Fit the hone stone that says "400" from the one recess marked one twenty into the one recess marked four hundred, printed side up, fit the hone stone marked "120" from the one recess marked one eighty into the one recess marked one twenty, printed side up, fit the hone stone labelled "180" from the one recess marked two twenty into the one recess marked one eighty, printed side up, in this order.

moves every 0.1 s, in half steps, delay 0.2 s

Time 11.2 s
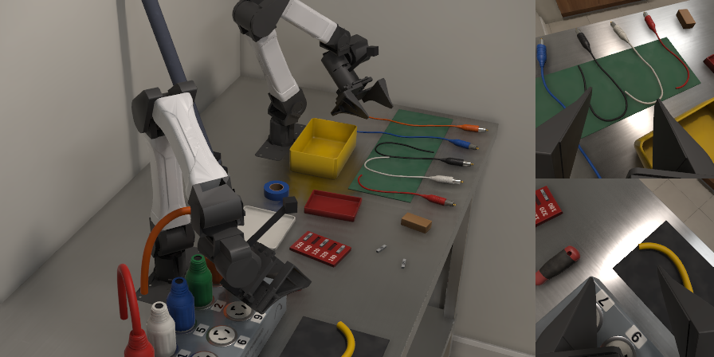C532 R515754571557579521563475426075 L572756734549559436421498438075

hold
R503500507496492500500
R505500518489478500500
R507498529480462499500
R510496537476450499500
R513496540473444497500
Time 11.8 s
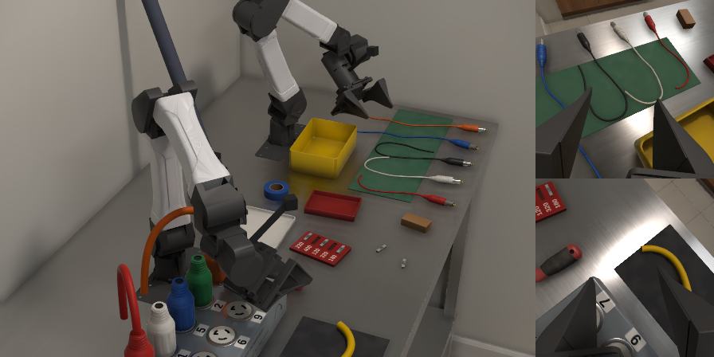C532 R515754574554581523572470437075 L572756734549559436421498438075

R512498543473442497500
R512500543473442496500
R512500543474442495500
R512498543474442495500
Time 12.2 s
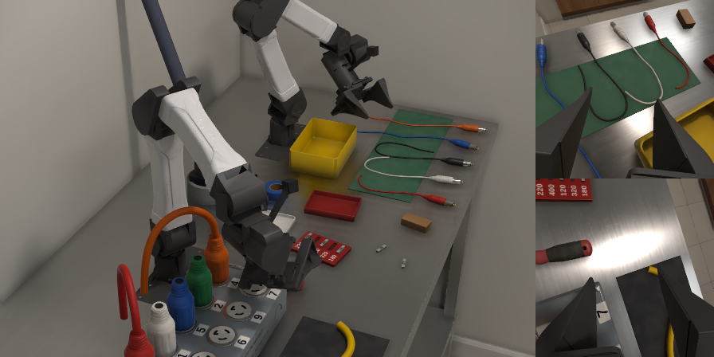C532 R518754582547584528588460474075 L572756734549559436421498438075

R509498541474442495500
R511500539474442495500
R511502539476440494500
R514502542476440494500
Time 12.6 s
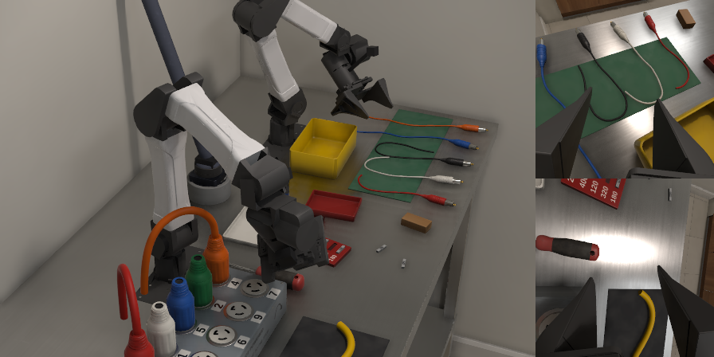C532 R519753590540587530589455511075 L572756734549559436421498438075

R512502543477440492500
R512502543477440492500
R511504541477440492500
R513506540479440491500
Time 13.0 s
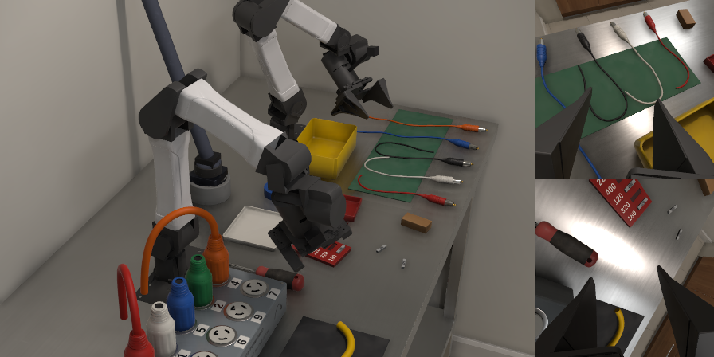C532 R522754599531590531571456556075 L572756734549559436421498438075

R511506541479440491500
R511508541479440491500
R513508540481440490488
R514510542481440490500
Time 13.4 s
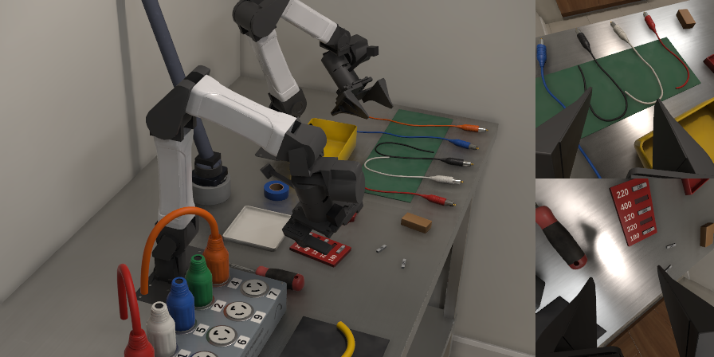C532 R524755606525592531544461581075 L572756734549559436421498438075

R516510541481440490481
R517512543482438488500
R515512539482440488488
R514514537482440488500
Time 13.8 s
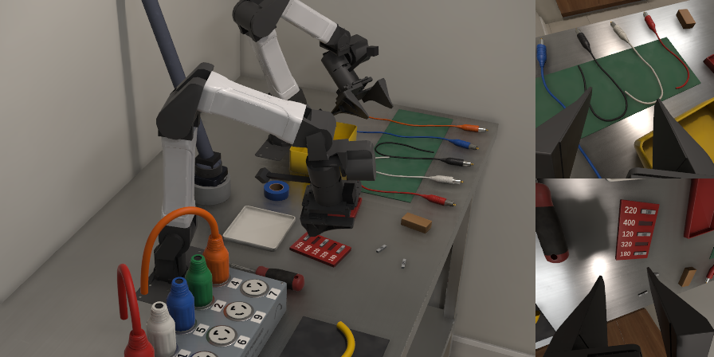C532 R526757616519594528500471596052 L572756734549559436421498438075

R517516538482440488488
R516522537484440487500
R514526537484440487488
R513530534484438487500
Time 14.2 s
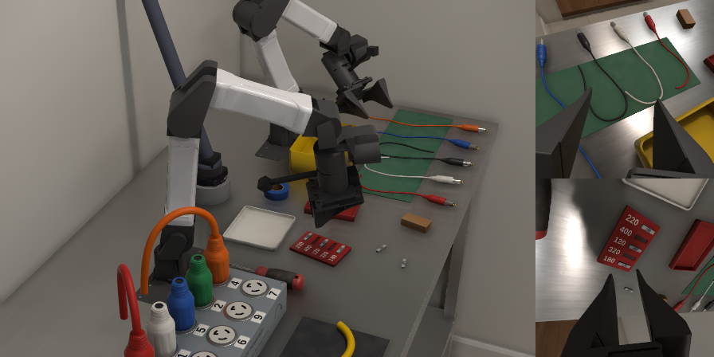C532 R528760622515596525465482592028 L572756734549559436421498438075

R508536531486438491500
R506540528486444492500
R506542526486452492500
R504544522492466495500
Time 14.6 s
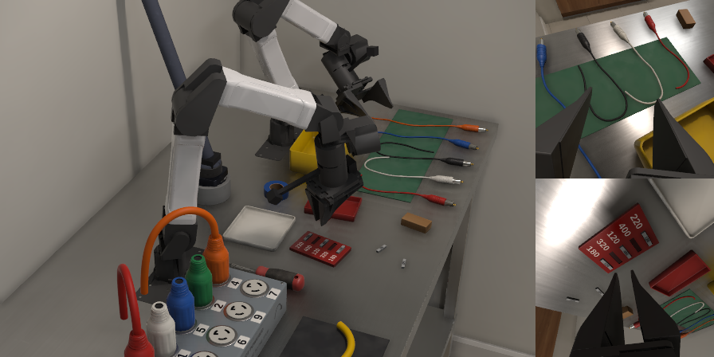C532 R531765629514596522427495568016 L572756734549559436421498438075

R503546520495482498500
R503538514
R500524506
hold
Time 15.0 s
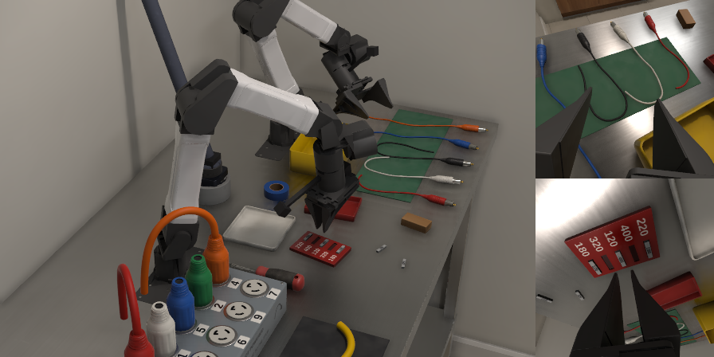C532 R532771633514597520417500556016 L572756734549559436421498438075

hold
R498508501499498503500
R507510506497494499500
R515512511495488498500
R518518512494484496500
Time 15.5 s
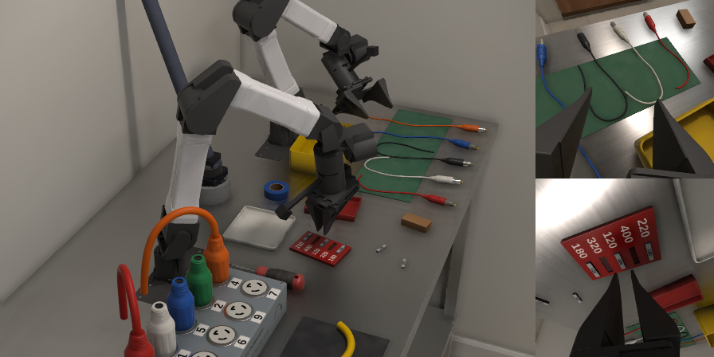C532 R533773634514597520416501555016 L572756734549559436421498438075

R514524509495484498500
R508522505495486498500
R503520503495488498500
hold
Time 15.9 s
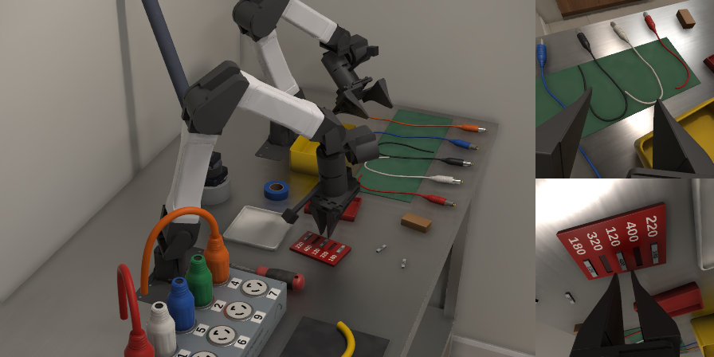C532 R535776635514597519412504547016 L572756734549559436421498438075

hold
R497510499499498503500
hold
R496510500
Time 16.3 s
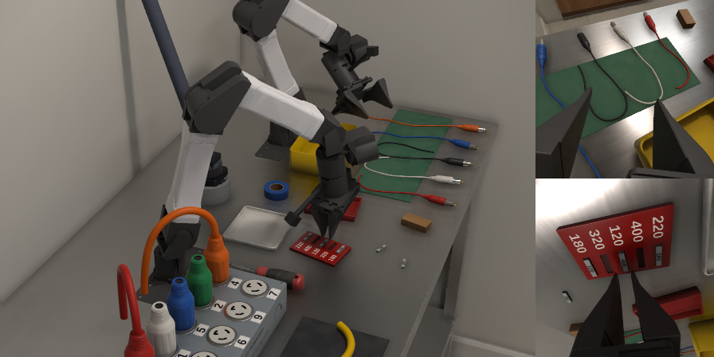C532 R535777636515597518411505545016 L572756734549559436421498438075

R495512498497502503500
R496518495498504505500
R496518495498504507500
R495516498498502505500
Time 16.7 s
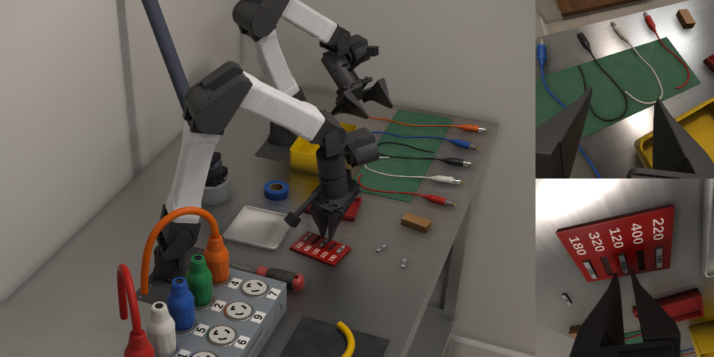C532 R535778635514598517411505546016 L572756734549559436421498438075

hold
R499508498499500503500
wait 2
R500500500500500500500
R503494501501500497491
hold
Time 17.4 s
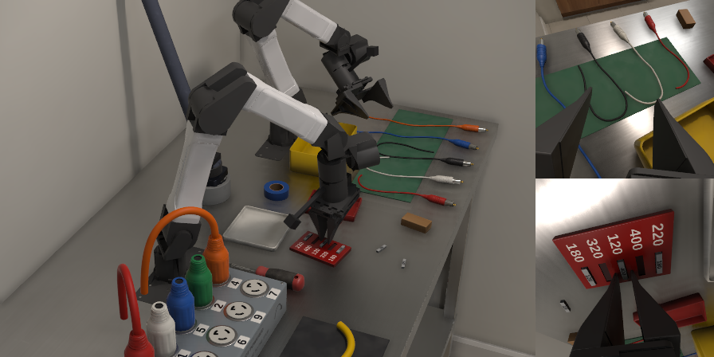C532 R535780635512598517411503546016 L572756734549559436421498438075

R503494501
R503494501501500497497
hold
hold
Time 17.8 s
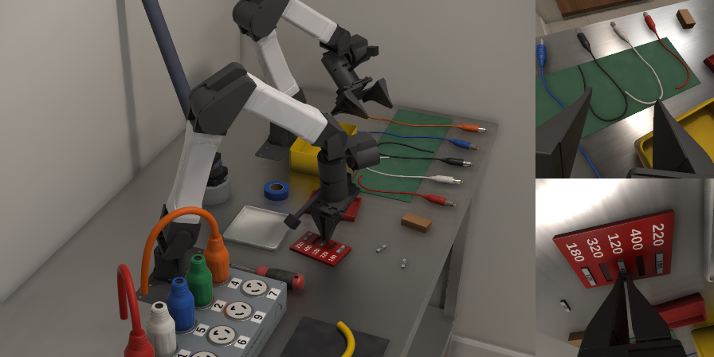C532 R535779635513598517411504546005 L572756734549559436421498438075

R503494501502500499507
hold
hold
hold
hold
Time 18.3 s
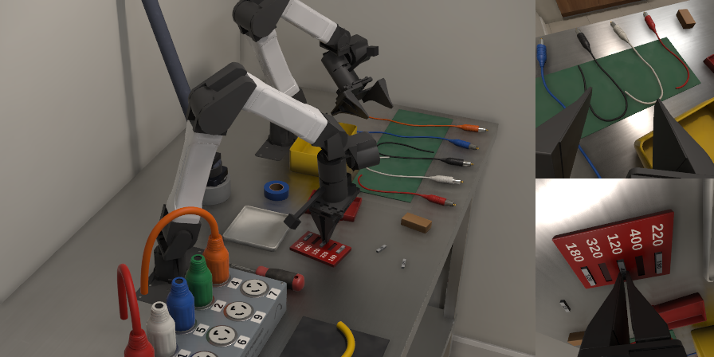C532 R535779635512598517411503546005 L572756734549559436421498438075

hold
R503484501
R503476501501498497500
R497472503499498496500
R490472508497500493500
R488476513494500490500
R485486517492500486500
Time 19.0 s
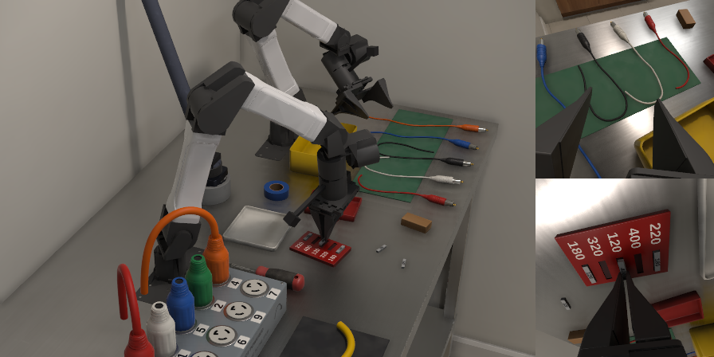C532 R534777635512598516411504545005 L572756734549559436421498438075

R486498514493500488500
R486508509495502491500
R491518504497502497500
R492524501498500501500
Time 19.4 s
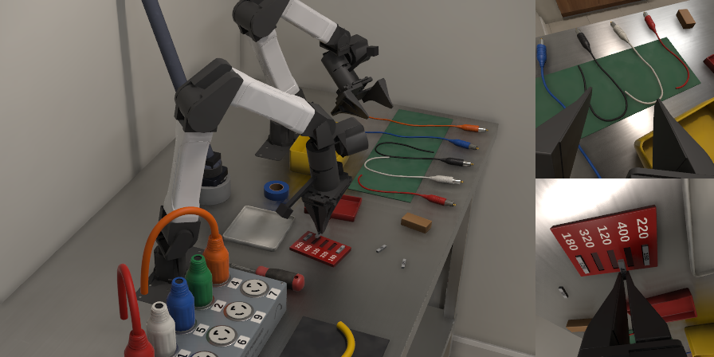C532 R532775638519597512411512545005 L572756734549559436421498438075

R496518501
R498512501498500501500
hold
hold
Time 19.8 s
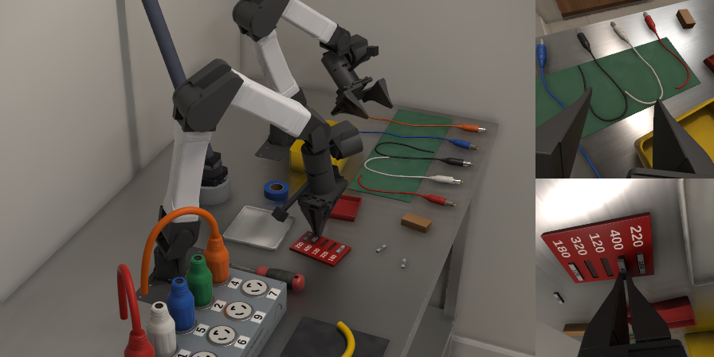C532 R531778638521597511412514545005 L572756734549559436421498438075

R497506499498502501500
R499504496498504501500
hold
hold
R496510500499500503500
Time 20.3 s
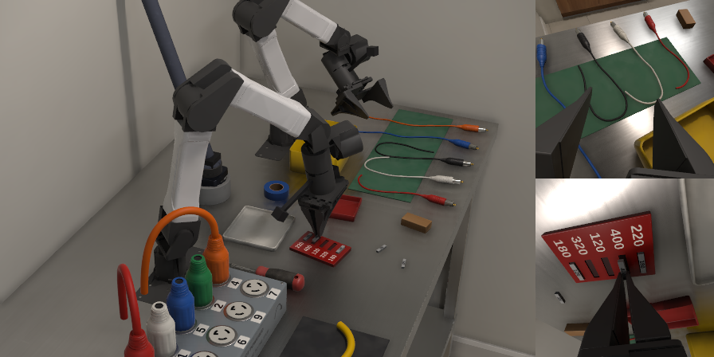C532 R531778638521597510413514547005 L572756734549559436421498438075

R495516498498500505500
R495520498496500506500
R493518498496498506500
hold
hold
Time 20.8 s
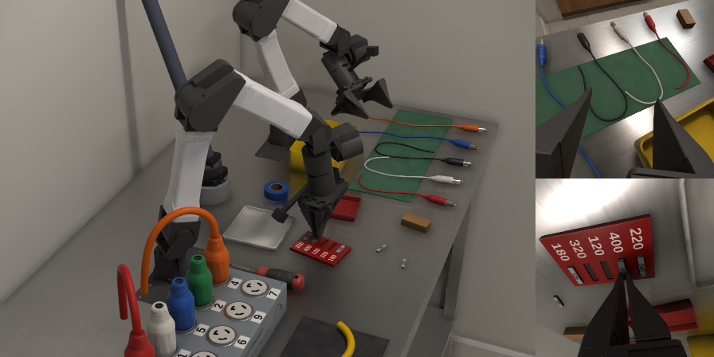C532 R531779638519598509412513546005 L572756734549559436421498438075

R500502500500500500500
R503494501501500497510
R501492502501500497507
hold
R501494502
hold
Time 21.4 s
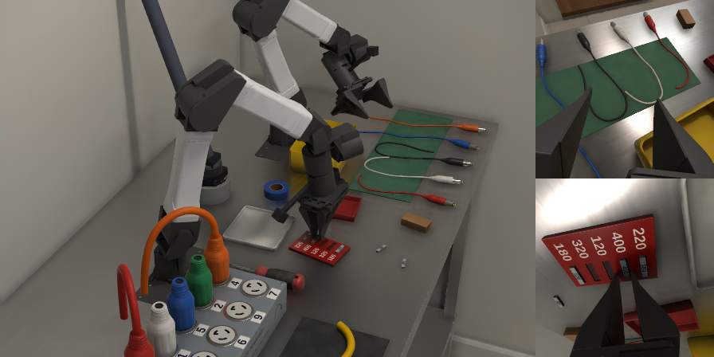C532 R531779638520598509412513546012 L572756734549559436421498438075

hold
R501486504
R501476502502500499504
R508470499
R516470496504498499500
R527480487507498502500
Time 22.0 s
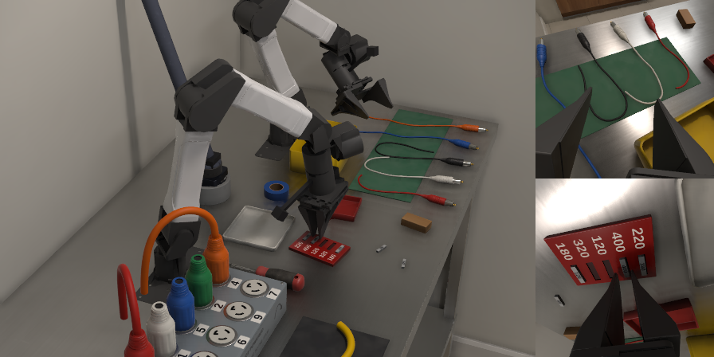C532 R531777637519598509412513546016 L572756734549559436421498438075

R538494477510498505500
R549502471511498506500
R551506470509498507500
R546510474508498505500
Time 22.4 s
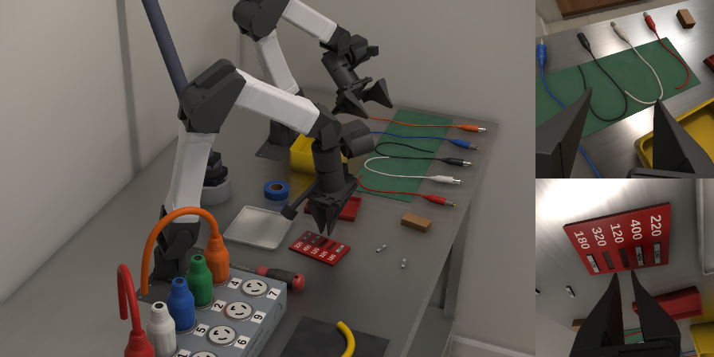C532 R536775634518597514412509546016 L572756734549559436421498438075

R535514480507498502500
R519516488
R510516494503500501500
hold
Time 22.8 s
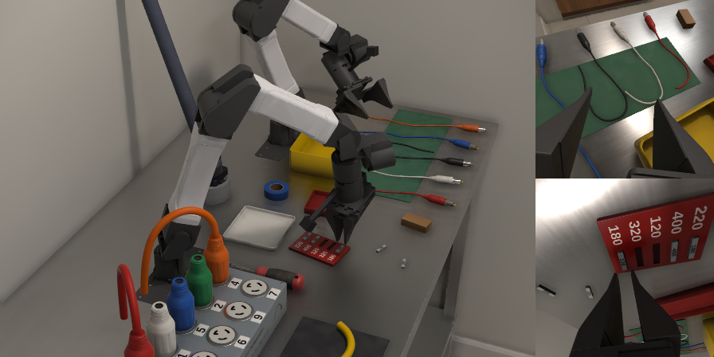C532 R543777629515597519411505545016 L572756734549559436421498438075

hold
hold
R498512501503500501500
R493518503
R493516503503500503500
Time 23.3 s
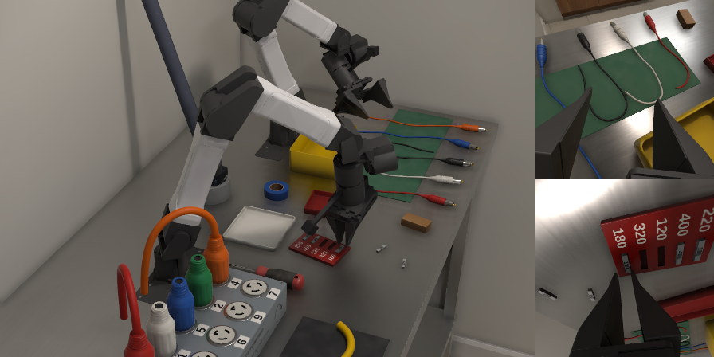C532 R544778629515597519411505546016 L572756734549559436421498438075

R494510500
hold
hold
R497508499
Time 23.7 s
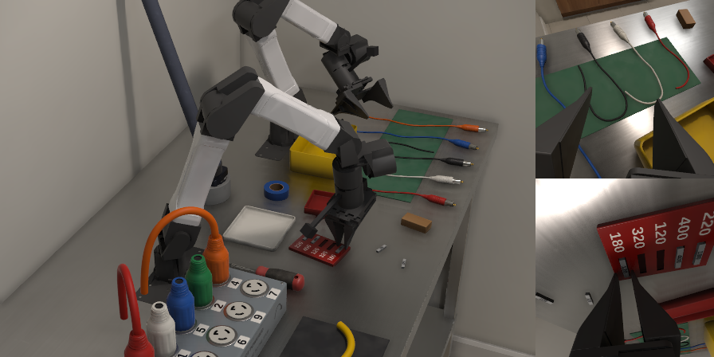C532 R543779630515597521411504546016 L572756734549559436421498438075

R497512499499500503500
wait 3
R500500500500500500500
R503494501501500497490
R504494499
hold
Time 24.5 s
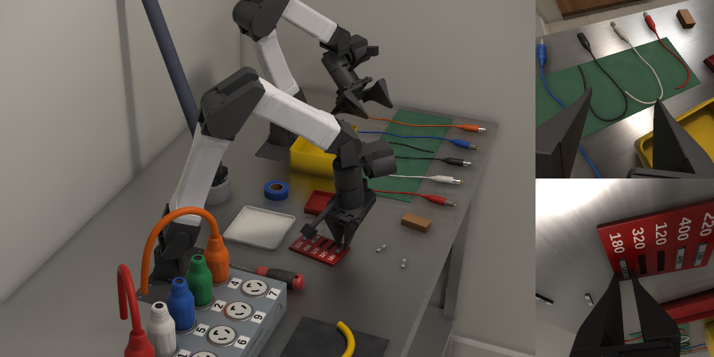C532 R543779630515597521411504545016 L572756734549559436421498438075

R503494501
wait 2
R503482501
R499474503
R493470503499500496500
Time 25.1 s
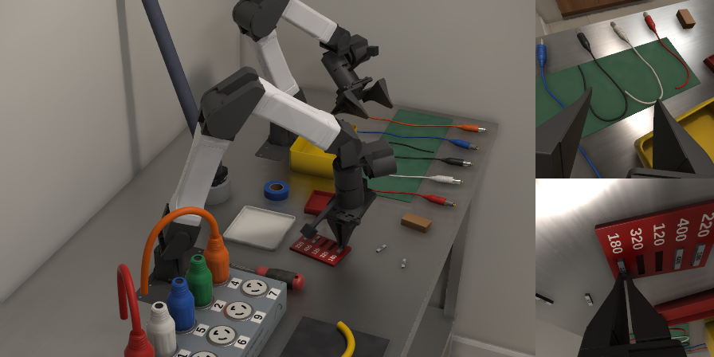C532 R543779630515597521411504545005 L572756734549559436421498438075

R486472509498500494500
R477476519496502489500
R466486528492502486500
R463498527491502486500
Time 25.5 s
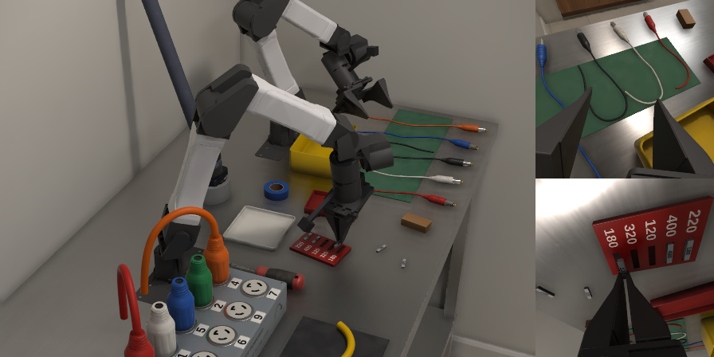C532 R542775631516597519411506545005 L572756734549559436421498438075

R472508522492502490500
R483512511495502493500
R491510505
R497504503
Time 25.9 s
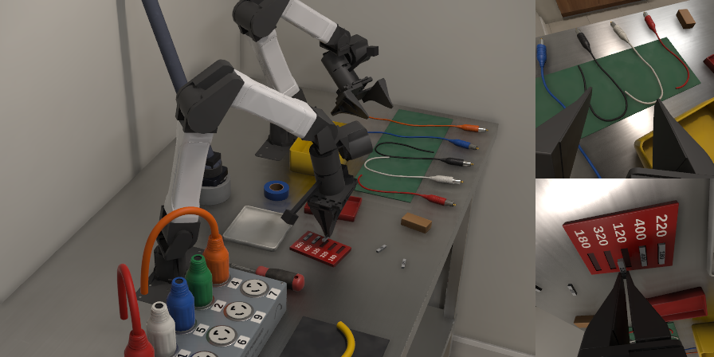C532 R536776636523596514412514546005 L572756734549559436421498438075

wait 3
R499504498498502501500
R499512498496502501500
hold
R499510498499502503500
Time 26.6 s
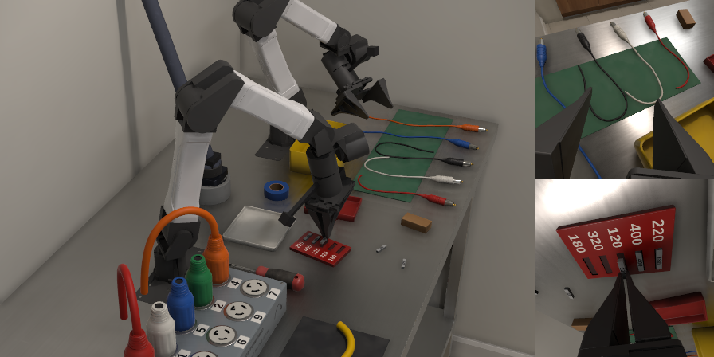C532 R535777636524596513413515546005 L572756734549559436421498438075

R497508499
hold
R497508499
R497510499499500503500
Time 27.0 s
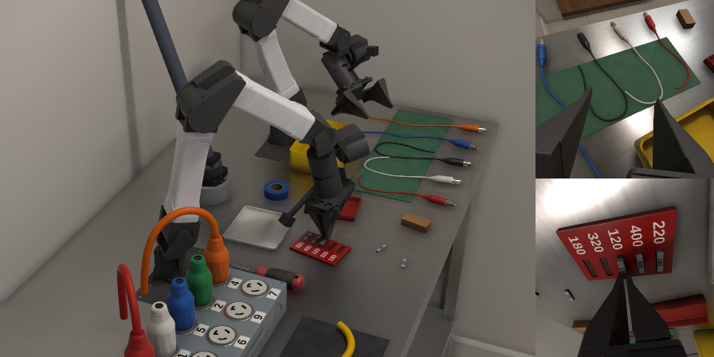C532 R535778636523596512413515546005 L572756734549559436421498438075

R496514500498500505500
R495516498
R495516498498500505500
hold
hold
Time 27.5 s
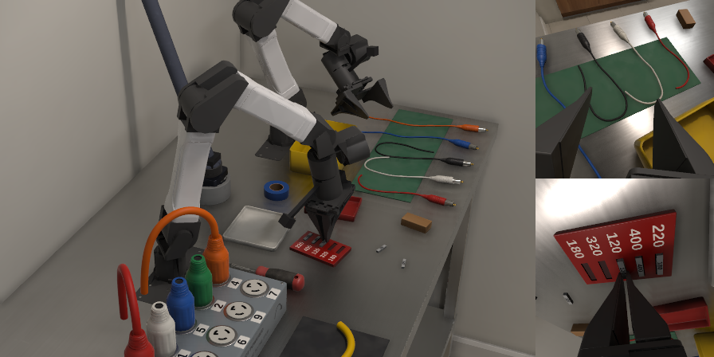C532 R535779636522597512412514546005 L572756734549559436421498438075

R500502500500500500500
R503492501501500497510
R503492503501500497507
hold
R501494502
hold
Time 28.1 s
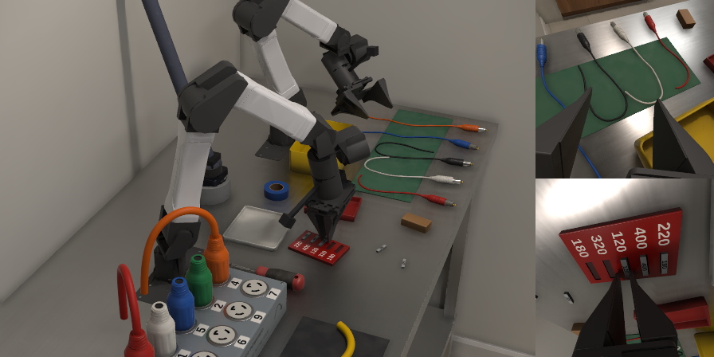C532 R535779636523597512413515546012 L572756734549559436421498438075

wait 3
R501486502
R501478502502500499504
R497472508
R491470516504498500500
